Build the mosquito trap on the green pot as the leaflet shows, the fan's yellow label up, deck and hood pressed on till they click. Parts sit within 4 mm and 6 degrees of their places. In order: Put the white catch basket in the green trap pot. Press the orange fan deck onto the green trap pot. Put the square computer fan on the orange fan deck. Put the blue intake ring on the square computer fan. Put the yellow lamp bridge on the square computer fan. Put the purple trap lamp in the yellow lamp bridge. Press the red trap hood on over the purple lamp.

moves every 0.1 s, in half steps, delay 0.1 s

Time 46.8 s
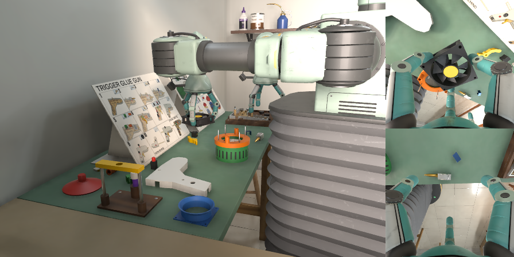C515 R571561549500600500580500560131t500427646i563537647m436536647e638494569 L505560505499600500432499573078t500547646i542480646m458479646e490504436

L622500464500458500500
L604506468500464500500
L580512475500470500500
L551512482500478500500
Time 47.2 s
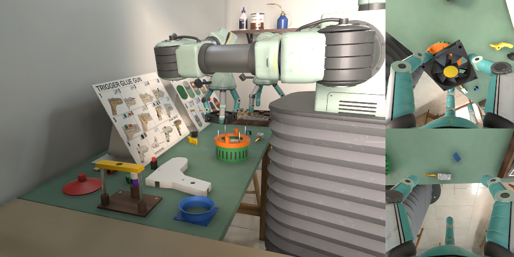C515 R571561549500600500580500560131t500427646i563537647m436536647e638494569 L527557499498600501414498551078t500547646i542480646m458479646e492507439

L529512488500484500500
hold
hold
hold
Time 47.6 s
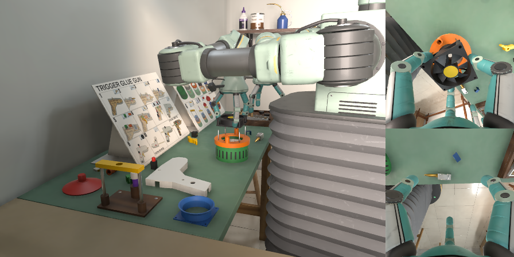C515 R571561549500600500580500560131t500427646i563537647m436536647e638494569 L533560497498600500409498541078t500547646i542480646m458479646e493510441

L501498498
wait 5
L499508497501498498500
L498516499
L498522499
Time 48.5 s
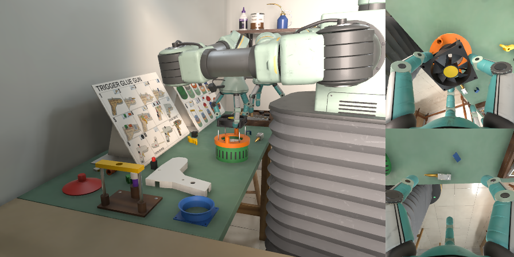C515 R571561549500600500580500560131t500427646i563537647m436536647e638494569 L534560497498600500409498541078t500547646i542480646m458479646e494511441

L501520498
hold
L502504496
hold
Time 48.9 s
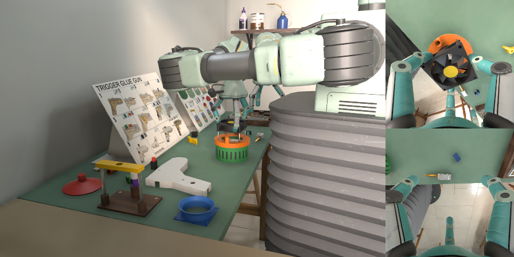C515 R571561549500600500580500560131t500427646i563537647m436536647e638494569 L533564498499600500409499540078t500547646i542480646m458479646e494514441

hold
L499510497
L501522498
L501534498
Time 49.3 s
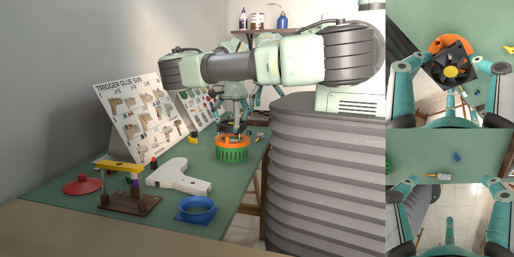C515 R571561549500600500580500560131t500427646i563537647m436536647e638494569 L533565498499600501409499541078t500547646i542480646m458479646e494514441

L501536498
L501530498
L500522496t500486498i472512492
L500512496t500492499i480508496m520508496
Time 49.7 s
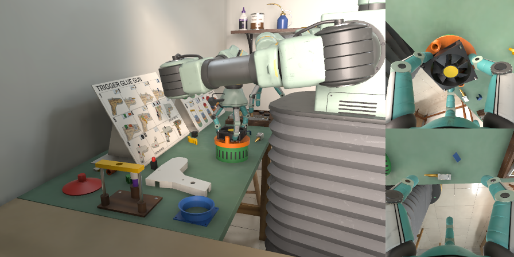C515 R571561549500600500580500560131t500427646i563537647m436536647e638494569 L533571498499600500409499541078t500547646i542480646m458479646e494518440

Lt500504500i497498500m504499500
Lt500512500i509491500m492492500
Lt500513500i511489500m490490500
Lt500510500i512489500m489490500
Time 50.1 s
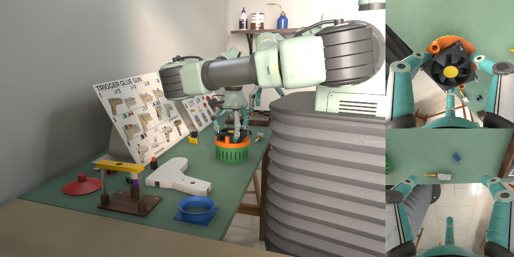C515 R571561549500600500580500560131t500427646i563537647m436536647e638494569 L533572498499600501409499541082t500551646i543478646m457478646e494519440

L501498498t500504500i506495500
Li502499500m497498500
Lt500499500i499501500m500501500
Lm501501500
hold
Lm501501500
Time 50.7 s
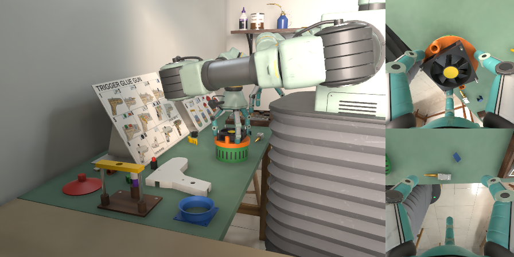C515 R571561549500600500580500560131t500427646i563537647m436536647e638494569 L533573498499600500409499541106t500560646i553469647m447469646e494519440

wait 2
L501484498e500502500
L501468498e499490502
L502442496
L500424496
L497424489
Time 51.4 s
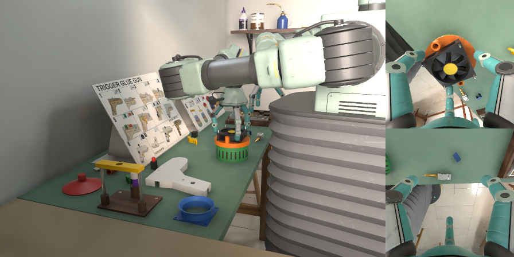C515 R571561549500600500580500560131t500427646i563537647m436536647e638494569 L533569498499600501409499540104t500560646i552470647m447470646e494518440

L494436478t500497500i497502500m503502500
L484458450t500492500i489506500m511506500
L473474419t500498500i498502500m503501500
L461490392t500490500i487508500m514508500
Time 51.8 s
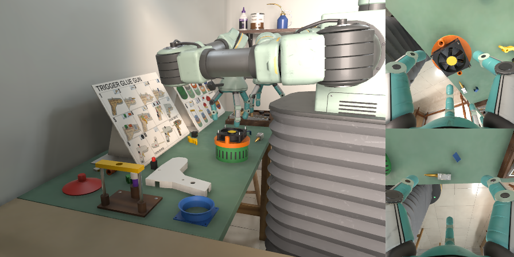C515 R571561549500600500580500560131t500427646i563537647m436536647e638494569 L533558496499600501409499541101t500558646i551470647m449471646e492510439

L458502377t500502500i503498500m497498500
L457512370t500503500i504498500
L457516370
L456520371e465524367
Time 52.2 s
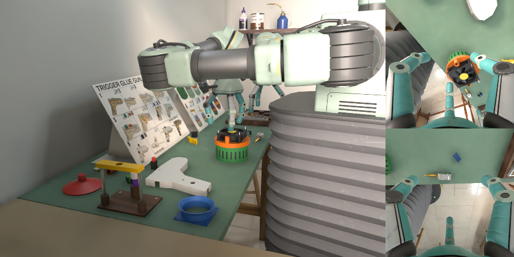C515 R571561549500600500580500560131t500427646i563537647m436536647e638494569 L526557476499600501409499541091t500554647i546473647m454474647e483510421

L456522371499498497500
L454524371
L454524371
L456526371
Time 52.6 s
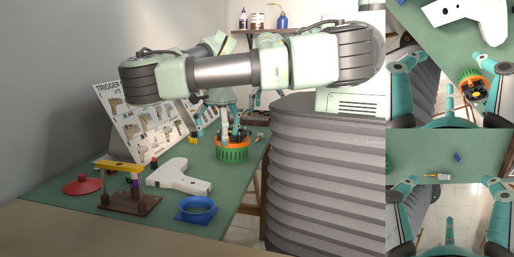C515 R571561549500600500580500560131t500427646i563537647m436536647e638494569 L518561454500600501408499540097t500557646i549472647m451472647e478514398

L457526370
L458528372
L458532372
L458536377
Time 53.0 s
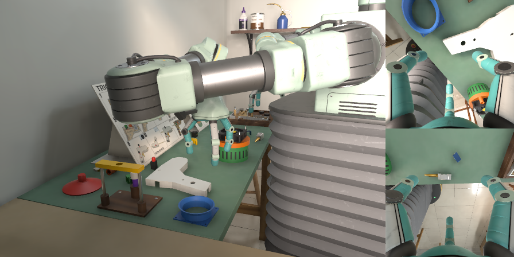C515 R571561549500600500580500560131t500427646i563537647m436536647e638494569 L510566433500600501408500540097t500557646i549472647m451472647e480516369

L461538383
L469536406
L478534431
L487528461
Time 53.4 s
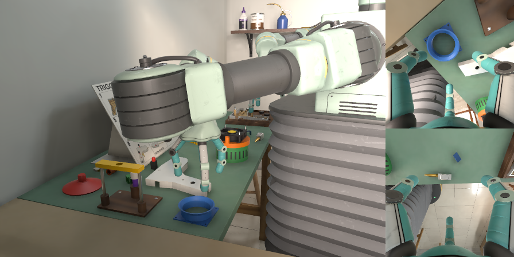C515 R571561549500600500580500560131t500427646i563537647m436536647e638494569 L503572413500600501408500540097t500557646i549472647m451472647e490515344

L493520480
L498510492
L500504496
hold
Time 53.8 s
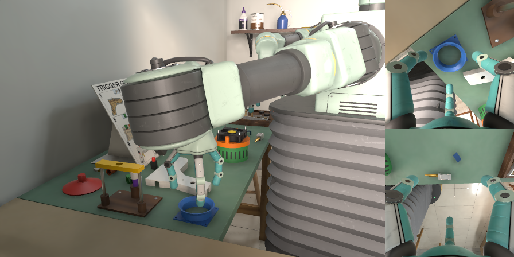C515 R571561549500600500580500560131t500427646i563537647m436536647e638494569 L502577408500600501408500540097t500557646i549472647m451472647e494515338

hold
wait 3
L504498502
hold
hold
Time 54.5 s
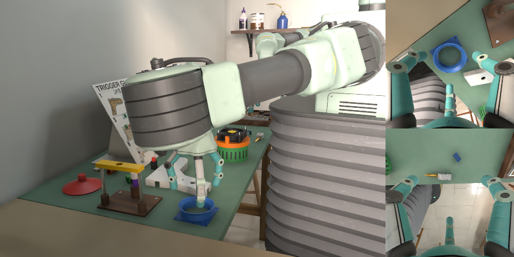C515 R571561549500600500580500560131t500427646i563537647m436536647e638494569 L502577408500600501408500540097t500557646i549472647m451472647e494515338

hold
hold
L501508498t500497500i497501500m503502500
L499518497t500492500i492504500m508505500
L499534497498502499500t500497500i497501500m503502500
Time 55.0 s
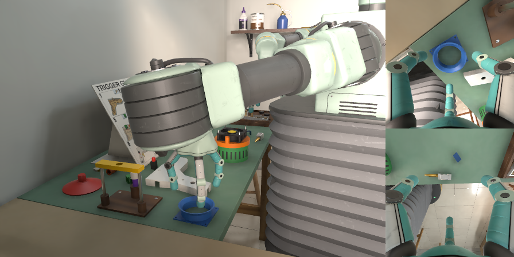C515 R571561549500600500580500560131t500427646i563537647m436536647e638494569 L502578408500600501408500540094t500555646i548472647m452472646e494515338

L500542500t500501500i501500500m499499500
L503544499i503498500
L503538499m497498500
L501528498
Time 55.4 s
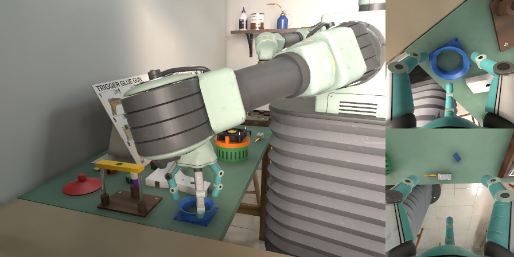C515 R571561549500600500580500560131t500427646i563537647m436536647e638494569 L502584408501600500409501541091t500554647i547473647m454473647e494518339

L500518500
L500510500
hold
hold
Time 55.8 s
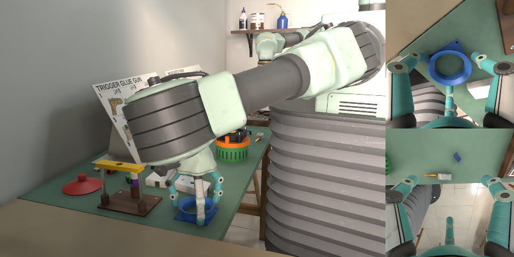C515 R571561549500600500580500560131t500427646i563537647m436536647e638494569 L501588408501600500409501541093t500555647i547472647m453472647e494520339

Lt500495500i497502500m504502500
Li496503500m504503500
Lt500495500m504503500
Lt500495500i496502500m504503500
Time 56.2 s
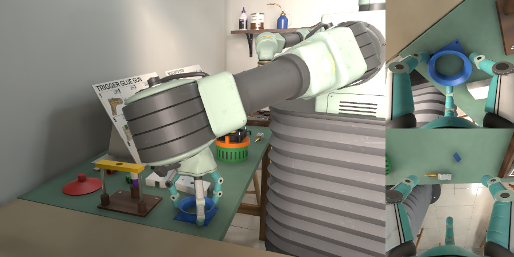C515 R571561549500600500580500560131t500427646i563537647m436536647e638494569 L501589408501600500409501541086t500550647i545474647m456474647e494520339

Lt500495500i496502500m504502500
Lt500495500i496502500m504502500
Lt500495500i496503500m504502500
Lt500495500i496503500m504502500
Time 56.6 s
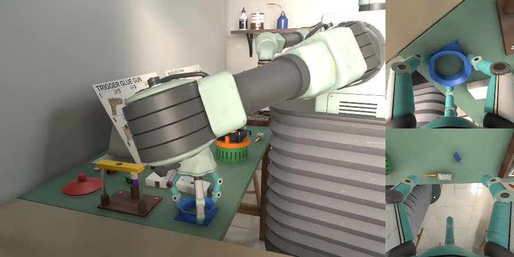C515 R571561549500600500580500560131t500427646i563537647m436536647e638494569 L501589408501600500409501541076t500545647i540477647m460477647e494520339

Lt500495500i496503500m504502500
Lt500495500i495502500m504502500
Lt500499500i498501500m501501500
Lt500494499i490506498m509506498
Lt500487497i482511495m518510495
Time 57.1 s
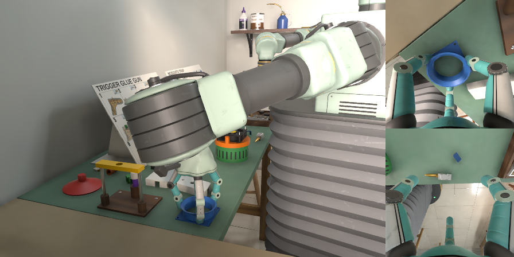C515 R571561549500600500580500560131t500427646i563537647m436536647e638494569 L501589408501600500409501541069t500541647i538478647m462478647e494520339

Lt500483495i477513493m523513493
hold
hold
L503484499
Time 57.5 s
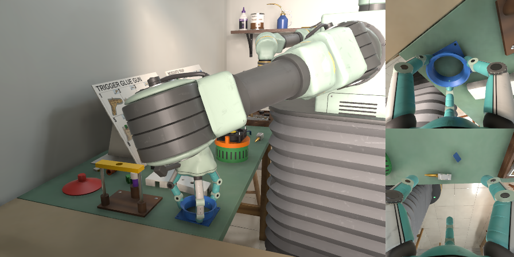C515 R571561549500600500580500560131t500427646i563537647m436536647e638494569 L501588408501600500409501541065t500538646i536479647m464479646e494520339

L503468499i478513493
L505440507
L507420520
L516408545
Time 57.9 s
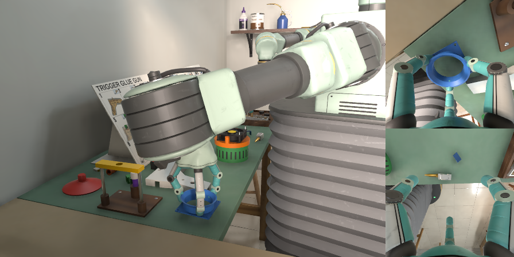C515 R571561549500600500580500560131t500427646i563537647m436536647e638494569 L502583409500600500409500540065t500538646i536479647m464479646e494519339

L525408571
L534420593
L539432608
L543446619t500487497i478512493m522511493
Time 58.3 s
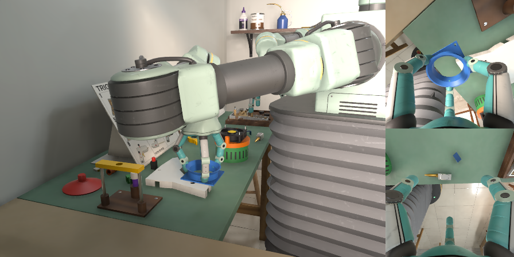C515 R571561549500600500580500560131t500427646i563537647m436536647e638494569 L505570418500600500409500540065t500537646i536479647m464479646e486516351

L545456622
L546466625
L545472627500502500500
L547478628
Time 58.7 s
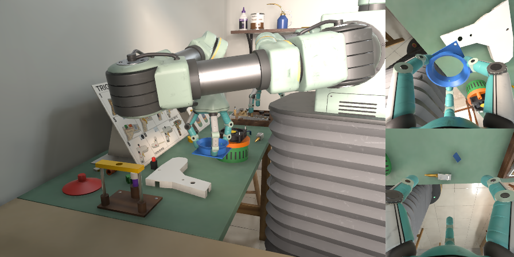C515 R571561549500600500580500560131t500427646i563537647m436536647e638494569 L513561442501600500409501541065t500537646i537479646m464479646e478515379

L547480628
L547482628
L545482627501502498500
L545484627
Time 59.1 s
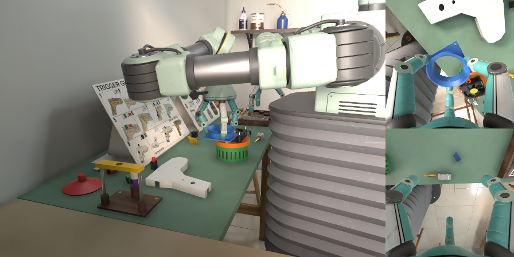C515 R571561549500600500580500560131t500427646i563537647m436536647e638494569 L520558464501600499409501541065t500537646i537479646m464479646e479513406

L545486627
L544492624
L543498619
L536504597
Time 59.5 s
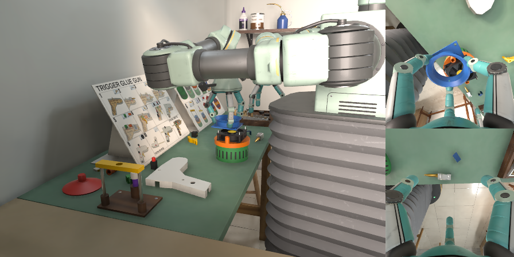C515 R571561549500600500580500560131t500427646i563537647m436536647e638494569 L527557483501600499409502542065t500537646i537479646m464479646e486510428

L527510572i477511493m523511494
L516514543
L507514520
L503508506
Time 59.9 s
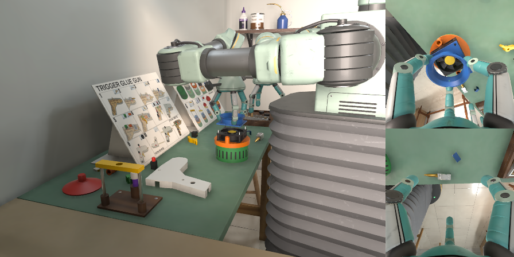C515 R571561549500600500580500560131t500427646i563537647m436536647e638494569 L532559498501600499409502542065t500537646i536479647m464479646e493510440

hold
hold
L501498498
hold
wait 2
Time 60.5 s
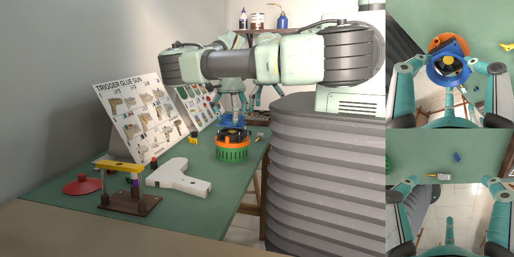C515 R571561549500600500580500560131t500427646i563537647m436536647e638494569 L532560499501600499409501542065t500537646i536479647m464478646e494511441

hold
hold
Lm523510493
L500498496
hold
L498498495
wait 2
L502496496
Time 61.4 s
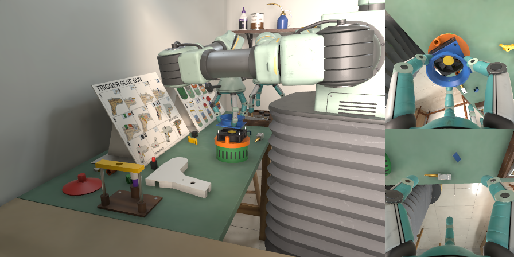C515 R571561549500600500580500560131t500427646i563537647m436536647e638494569 L532560498501600499409502542065t500537646i536479647m464478646e493511441

Li477510493
hold
L501504498499500497500
L501514498498500495500
L499522497497500494500
L500522496
L499516497
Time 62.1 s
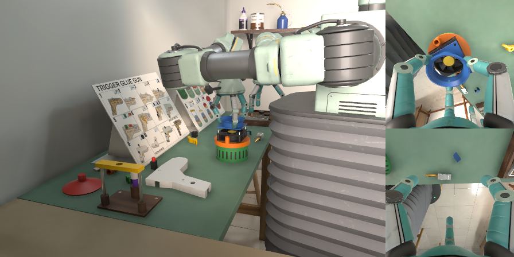C515 R571561549500600500580500560131t500427646i563537647m436536647e638494569 L532561499503600499409503542065t500537646i536478646m464478646e493513440

hold
hold
hold
L502502496
L502506496
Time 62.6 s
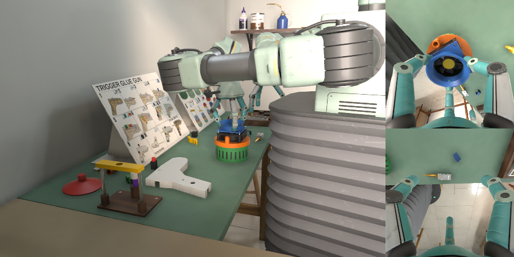C515 R571561549500600500580500560131t500427646i563537647m436536647e638494569 L532564498504600498409505542065t500537646i536478646m464478646e493514440

L502508496
L501508498t500491498i482507495m518507495
Lt500497499i494503499m506503499
Lt500501500i501500500m499500500
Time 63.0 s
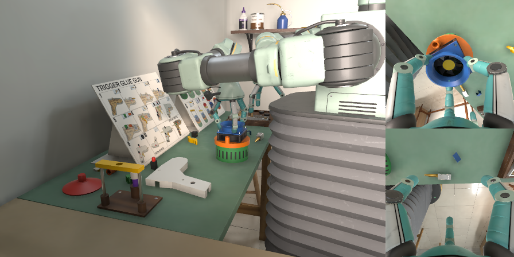C515 R571561549500600500580500560131t500427646i563537647m436536647e638494569 L532566498504600498409505542065t500537646i536478646m464478646e493515440

Lt500502500i501499500m498499500
Lt500503500i502498500m497499500
Lt500504500i503498500m497498500
Lt500515501i511494500m489494500
L500498496t500514501i513493500m486493500
